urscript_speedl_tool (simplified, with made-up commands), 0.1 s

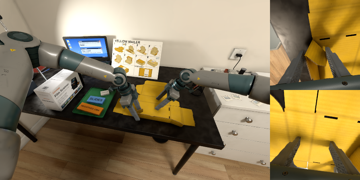R 148 540 512, -47 88 10, -21 0 -98, 78. L 19 526 414, 36 93 -7, 20 0 98, 56. Base. Head 12 40. Camera 559, 0 64 77, 100 0 0

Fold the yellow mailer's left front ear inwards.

right: speedl(in_tool([0.000, 0.000, 0.000, 0.00, 0.00, 0.00]), a=5)
right: rq_move(98)
left: speedl(in_tool([0.000, 0.000, 0.000, 0.00, 0.00, 0.00]), a=5)
left: rq_move(167)
set_base([0.000, 0.000, 0.00])
set_head([0.00, 0.00])
